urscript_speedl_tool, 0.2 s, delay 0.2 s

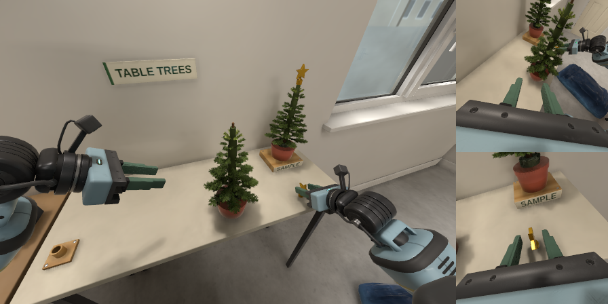R 272 445 374, -23 57 79, 96 0 28, 42. L -165 263 255, 65 58 49, 61 -1 -79, 40. Base. Head -13 37. Camera 1290, 0 60 80, 100 0 0

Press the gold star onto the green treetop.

speedl(in_tool([-0.001, -0.004, 0.004, 0.00, 0.00, 0.00]), a=5) # right
rq_move(159) # right
speedl(in_tool([0.000, 0.000, 0.000, 0.00, 0.00, 0.00]), a=5) # left
rq_move(163) # left
set_base([0.000, 0.000, 0.00])
set_head([0.00, 0.00])
